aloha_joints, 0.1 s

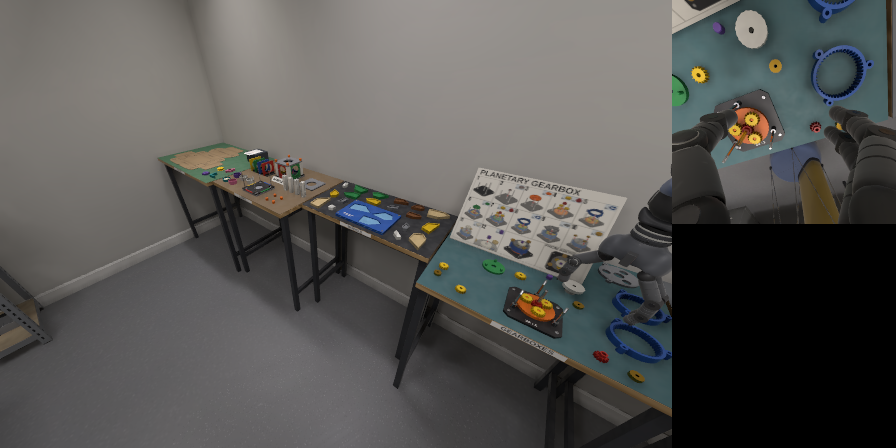R joints 3 132 -39 116 -42 25 -86, 420 -758 119, 0 1 -100, -95 -30 0, 120, tips 0 -74 177, 15 69 178, -15 68 178. Torso joints 579. Base. Camera 139 -24 614, 82 -15 -56, -18 -98 -1
[0.047, 2.308, -0.676, 2.030, -0.729, 0.432, -1.506, 0.79, 0.000, -0.074, 0.177, 0.015, 0.069, 0.178, -0.015, 0.068, 0.178, 0.579, 0.000, 0.000, 0.000]

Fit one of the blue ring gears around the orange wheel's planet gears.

[0.086, 2.290, -0.771, 2.006, -0.716, 0.411, -1.489, 0.73, 0.000, -0.067, 0.177, 0.015, 0.065, 0.178, -0.015, 0.064, 0.178, 0.579, 0.000, 0.000, 0.000]
